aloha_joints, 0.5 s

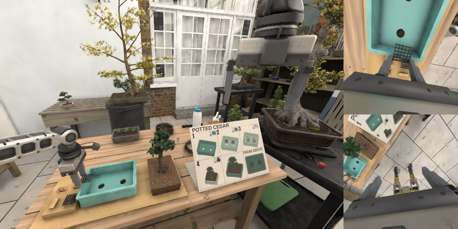R joints 141 5 -122 61 -35 98 -135, 454 -38 485, 0 0 -100, 0 -100 0, 110. L joints 27 86 -41 88 87 -76 126, 357 537 111, 0 0 -100, -81 -59 0, 44. Torso joints 421. Base. Camera 126 34 569, 86 34 -39, 37 -93 0
[0.478, 1.504, -0.722, 1.530, 1.520, -1.328, 2.204, 0.40, 2.465, 0.079, -2.134, 1.058, -0.604, 1.707, -2.363, 1.00, 0.421, 0.000, 0.000, 0.000]

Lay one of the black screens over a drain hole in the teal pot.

[0.525, 1.283, -0.725, 1.423, 1.346, -1.360, 2.248, 0.36, 2.465, 0.080, -2.134, 1.059, -0.604, 1.706, -2.363, 1.00, 0.421, 0.000, 0.000, 0.000]
